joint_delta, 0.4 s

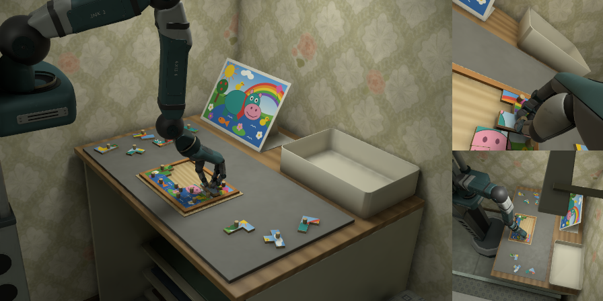R joints 13 66 119 -42 4, 502 -84 54, 2 4 -100, 96 -28 1, 4, tips 15 36 124, 21 55 126, 4 55 125. Torso joints 808. Camera -152 -1271 850, 46 77 -45, 86 -50 2

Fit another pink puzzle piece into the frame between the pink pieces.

R501509497490509496t501506498i500496498m500499499
